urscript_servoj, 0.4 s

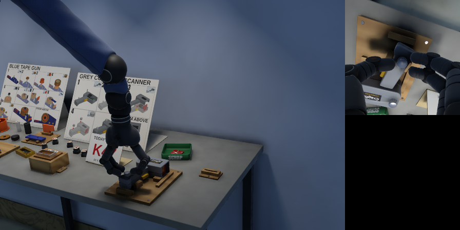R joints 127 4 126 123 39 12 84, 506 -611 883, 0 -1 -100, 43 91 -1, 25, tips 0 -25 158, 15 23 160, -15 23 160. Torso joints 634. Camera -708 -585 1520, 93 -14 -34, -17 -98 -5
servoj([2.2108, 0.0780, 2.2044, 2.1486, 0.6793, 0.2135, 1.4652])
rq_move(213)
set_thumb([0.000, -0.025, 0.158])
set_index([0.015, 0.023, 0.160])
set_middle([-0.015, 0.023, 0.160])
set_torso([0.634])

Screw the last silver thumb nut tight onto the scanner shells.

servoj([2.1558, 0.0428, 2.1483, 2.1457, 0.7712, 0.1971, 0.6868])
set_thumb([0.000, -0.024, 0.158])
set_middle([-0.015, 0.024, 0.160])
